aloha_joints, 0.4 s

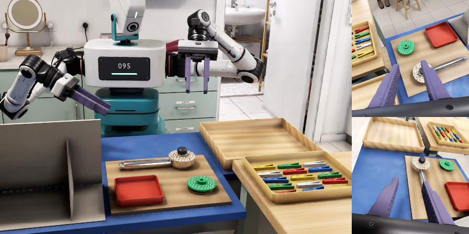R joints 64 31 -32 94 -78 83 -37, 502 -34 179, 6 86 -51, 100 -2 8, 48. L joints 95 54 -49 116 -105 104 50, 508 257 252, 69 -5 -72, -6 -100 1, 44. Torso joints 194. Base. Camera 1777 137 634, -93 4 -35, 4 100 2
[1.657, 0.948, -0.857, 2.019, -1.824, 1.808, 0.864, 0.34, 1.124, 0.543, -0.561, 1.633, -1.362, 1.456, -0.654, 0.38, 0.194, 0.000, 0.000, 0.000]

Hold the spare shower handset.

[1.764, 0.832, -1.131, 1.755, -1.688, 1.807, 0.824, 0.34, 1.290, 0.372, -0.731, 1.332, -1.464, 1.575, -0.780, 0.38, 0.194, 0.000, 0.000, 0.000]
